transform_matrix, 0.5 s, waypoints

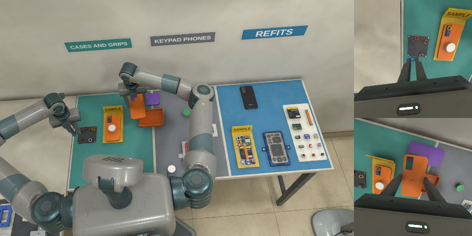R 651 -51 100, 0 0 -100, 0 -100 0, 76. L 540 258 99, -2 -5 -100, 13 -99 4, 15. Base. Camera -230 -145 1418, 50 -6 -86, -16 -99 -2
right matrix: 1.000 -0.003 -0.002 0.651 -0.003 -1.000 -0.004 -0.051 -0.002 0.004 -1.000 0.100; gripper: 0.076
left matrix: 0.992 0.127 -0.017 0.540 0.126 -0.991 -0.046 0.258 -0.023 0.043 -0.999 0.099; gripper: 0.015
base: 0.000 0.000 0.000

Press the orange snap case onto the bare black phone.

right matrix: 1.000 -0.003 -0.002 0.651 -0.003 -1.000 -0.004 -0.051 -0.002 0.004 -1.000 0.101; gripper: 0.068
left matrix: 1.000 0.001 -0.004 0.533 0.001 -1.000 0.000 0.252 -0.004 0.000 -1.000 0.101; gripper: 0.000
